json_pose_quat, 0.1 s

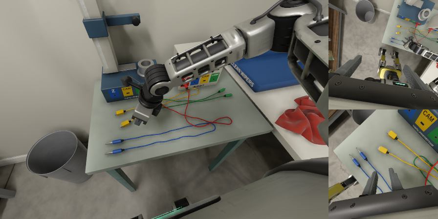R 414 -28 96, 21 31 -93, 83 -55 0, 30. L 357 189 607, 0 0 -100, 0 -100 0, 110. Base. Head -18 52. Camera 112 -23 516, 59 -19 -79, -31 -95 0
{"right": {"position": [0.414, -0.028, 0.096], "rotation": [0.090, -0.865, -0.465, -0.167], "gripper": 0.030}, "left": {"position": [0.357, 0.189, 0.607], "rotation": [0.001, 1.000, 0.001, 0.000], "gripper": 0.110}, "base": [0.000, 0.000, 0.000], "head": [-0.313, 0.907]}

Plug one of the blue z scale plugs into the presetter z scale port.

{"right": {"position": [0.390, -0.014, 0.098], "rotation": [0.104, -0.823, -0.535, -0.159]}, "head": [-0.311, 0.904]}
